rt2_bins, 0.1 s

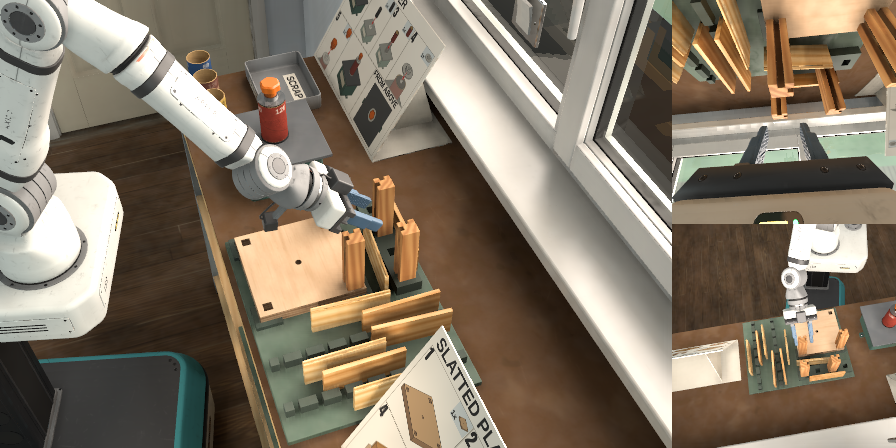R 645 -60 216, 73 20 -66, -26 97 1, 44. Camera 552 -933 1138, 3 68 -73, 100 -6 -2

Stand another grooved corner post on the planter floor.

0 137 129 128 127 133 128 152
